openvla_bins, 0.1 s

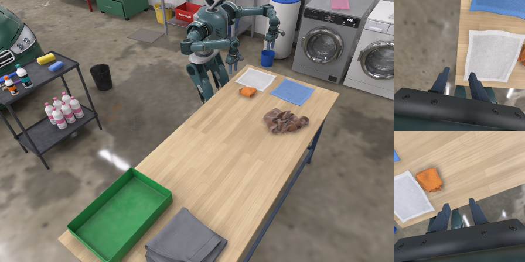R 248 -417 2003, 5 72 69, -72 51 -48, 42. L 577 -655 2281, 4 73 69, -70 51 -50, 43. Base. Camera 1350, -4 -72 -69

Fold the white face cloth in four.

137 128 133 130 136 135 97 129 132 128 128 135 134 100 128 128 128
